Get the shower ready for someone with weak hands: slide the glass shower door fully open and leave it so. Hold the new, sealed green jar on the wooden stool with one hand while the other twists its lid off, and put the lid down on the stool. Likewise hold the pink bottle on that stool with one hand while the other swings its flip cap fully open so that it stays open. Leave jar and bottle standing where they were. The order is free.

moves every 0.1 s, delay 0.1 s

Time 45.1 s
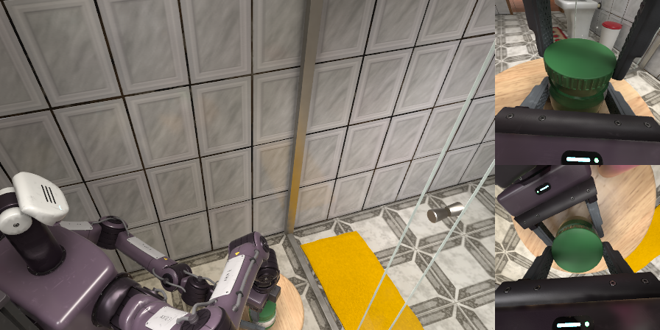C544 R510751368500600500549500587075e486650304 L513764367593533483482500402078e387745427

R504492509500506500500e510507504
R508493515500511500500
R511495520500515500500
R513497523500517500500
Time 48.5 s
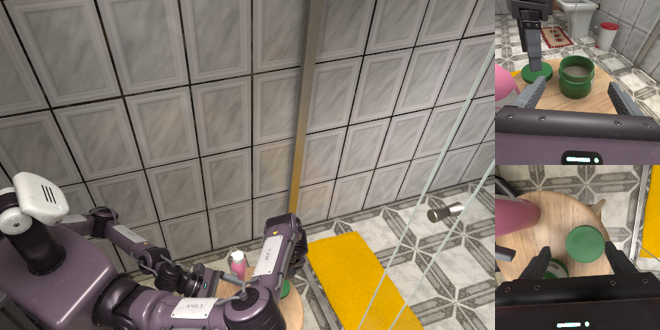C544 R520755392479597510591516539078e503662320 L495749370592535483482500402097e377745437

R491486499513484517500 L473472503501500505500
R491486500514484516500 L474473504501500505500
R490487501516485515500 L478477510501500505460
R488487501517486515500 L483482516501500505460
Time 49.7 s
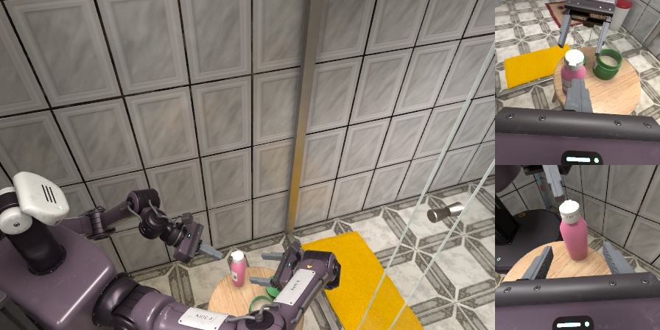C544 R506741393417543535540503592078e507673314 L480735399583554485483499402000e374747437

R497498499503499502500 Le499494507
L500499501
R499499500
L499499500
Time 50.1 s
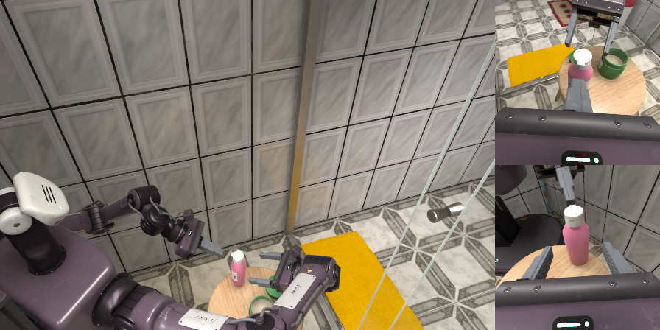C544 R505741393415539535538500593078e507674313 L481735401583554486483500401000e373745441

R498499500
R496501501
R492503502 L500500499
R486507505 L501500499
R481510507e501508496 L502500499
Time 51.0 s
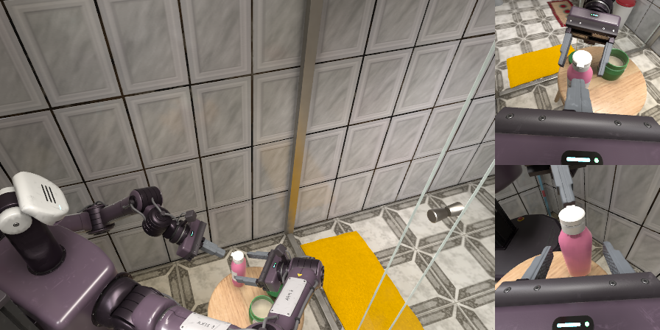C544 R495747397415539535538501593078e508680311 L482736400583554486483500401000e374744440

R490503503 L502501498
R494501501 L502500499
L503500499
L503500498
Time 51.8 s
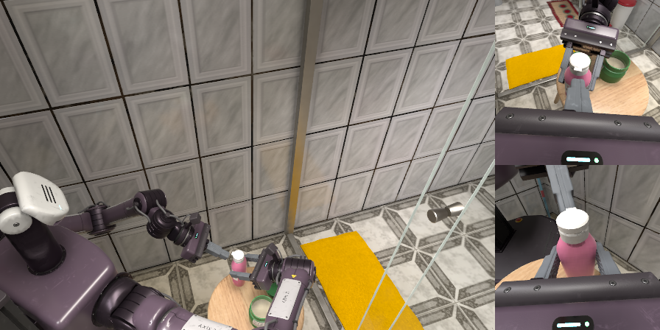C544 R490749399415539535538501593051e508682310 L485737400583554486483500401000e375744439

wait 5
L502499500
L504498499
L505498498
L506498498
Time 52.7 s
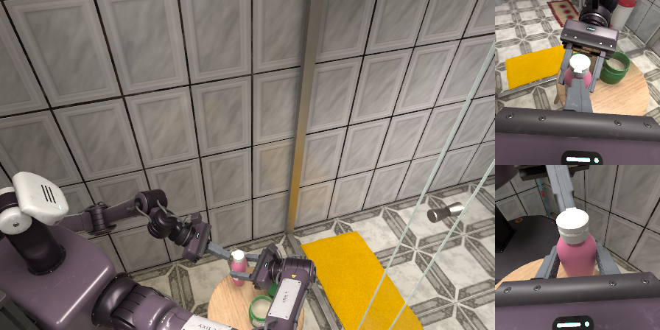C544 R490749399415539535538501593051e508682310 L486737399583554486483500401000e376744439

L504496499
L501494500
R499500499500500499500 L500492500
L501490499
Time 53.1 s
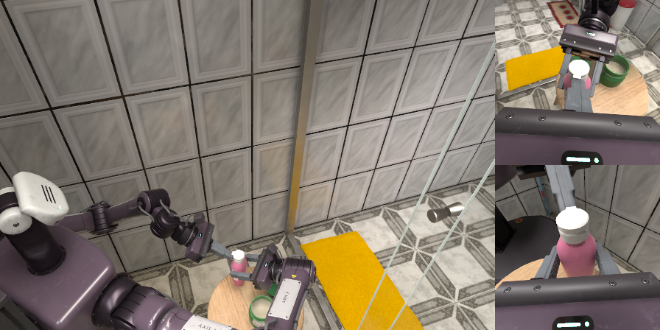C544 R490749399415539535538501593051e508682310 L488735399583554486483500401000e378743439

L503488498
L505488498
L508488497
L511489496
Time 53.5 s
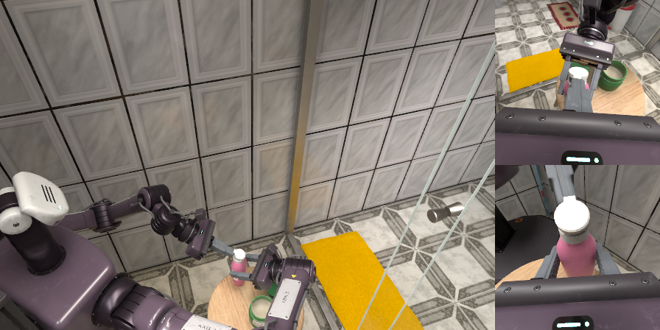C544 R490749399415539535538501593051e508682310 L490731398583554486483500401000e381739439

L513492495e511483503
L514496495e509484503
L515501495
L514503495
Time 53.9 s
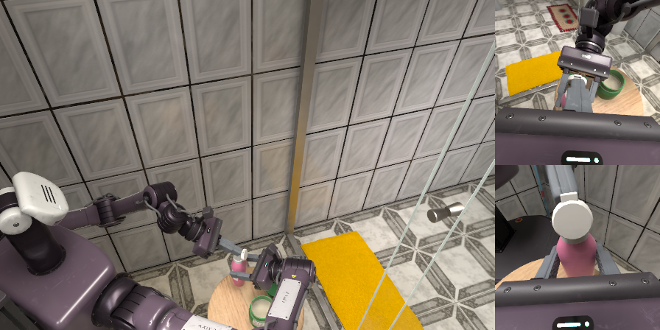C544 R490749399415539535538501593051e508682310 L495727397583554486483500401000e386733439

L512504495
L511503496
L507501497
L502499499
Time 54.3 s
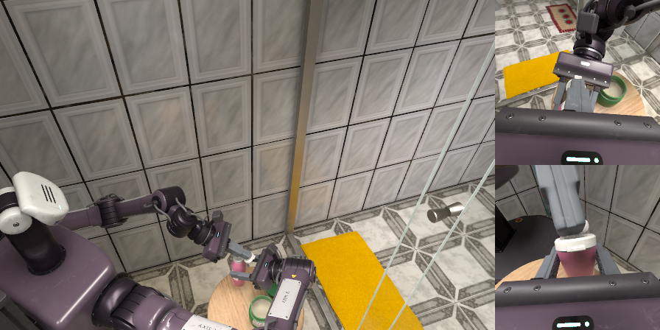C544 R490749399415539535538501593051e508682310 L502729395583554486483500401000e389732438

L497495501
L493490502
L489486503
L488485504e500491506
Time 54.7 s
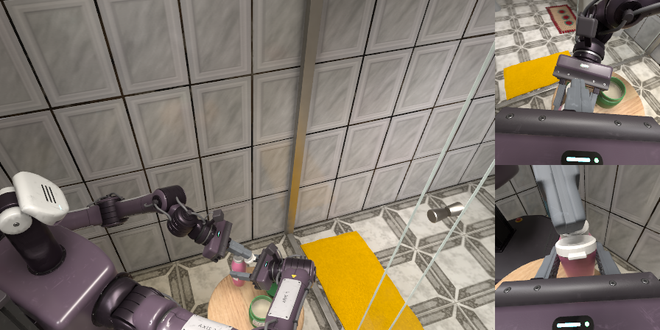C544 R490749399415539535538501593051e508682310 L501727395583554486483500401000e389731438

L492489503e500491506
hold
L499499499
hold
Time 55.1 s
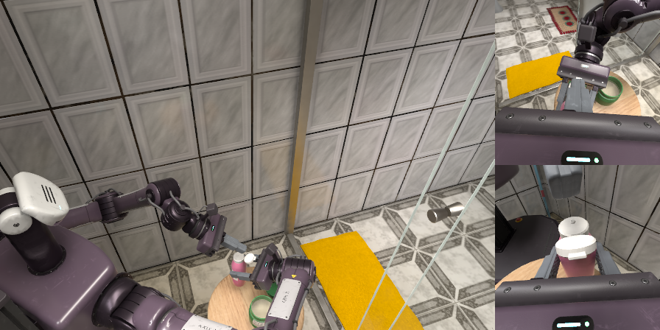C544 R490749399415539535538501593051e508682310 L498723396583554486483500401000e389728440

R499500499500500500539
L499497499
L498495499500501500540e500491504
L497491500500500500540e500486507
L497488501500500500540e501485507
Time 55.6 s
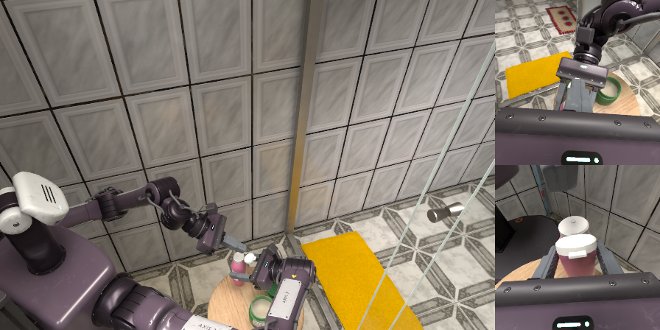C544 R490749399415539535538501593065e508682310 L498722396583554486483500401000e389727441

R499498500 L496485500500500500540e502481507
R500497499 L496482501500500500540e501476509
R505493496 L496481500500500500538e500474509
R511488494 L496482500e500474507
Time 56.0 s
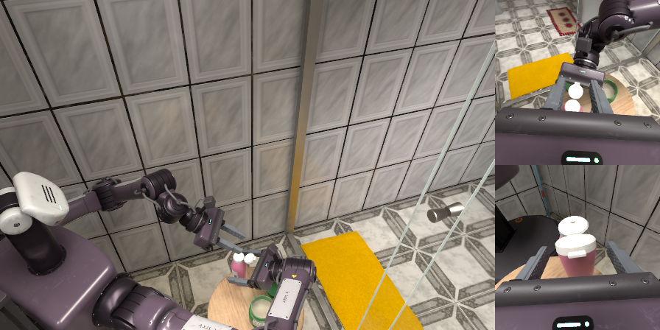C544 R491749399415539535538501593090e508682310 L496715396583554486483500401045e389718444

R519481490 L496482500e498475508
R526476487 L496482501e497473507
R528473487 L496483501e497477506
R526475488 L496485500e499484503
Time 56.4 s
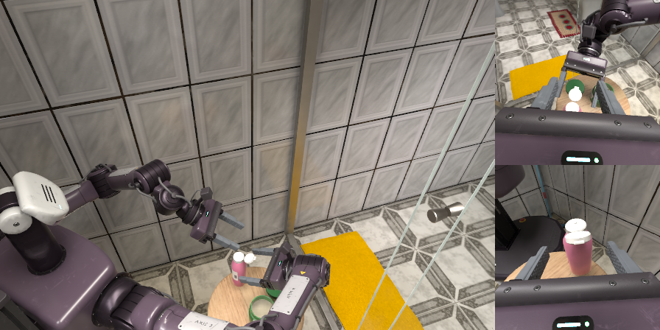C544 R501740395415539535538501592090e507676311 L495707396583554486483500401060e388706448

R520481491 L497489500e500490501
R513487493 L498492500e501495500
R506493496
hold
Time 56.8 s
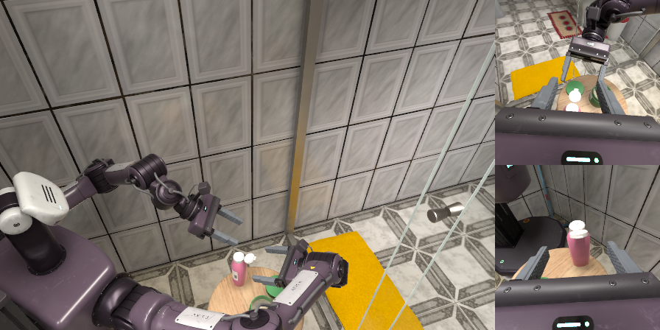C544 R509733391415539535538501593090e505669313 L494703397583554486483500401060e388701449

hold
hold
hold
hold
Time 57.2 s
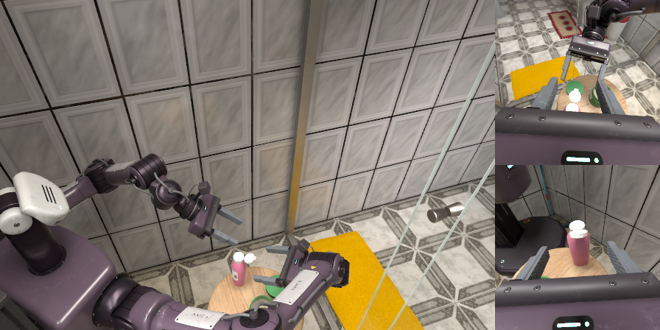C544 R509733391415539535538501593090e505669313 L494703397583554486483500401060e388701449

hold
hold
hold
hold
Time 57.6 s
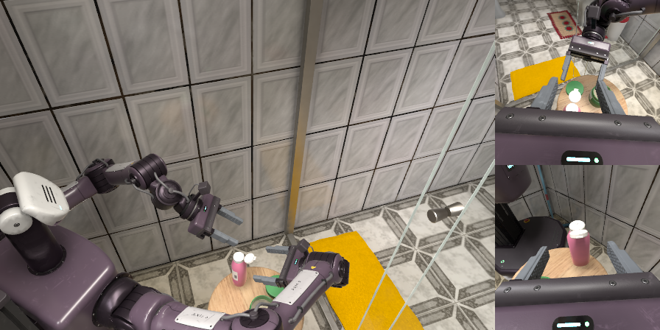C544 R509733391415539535538501593090e505669313 L494703397583554486483500401060e388701449

done
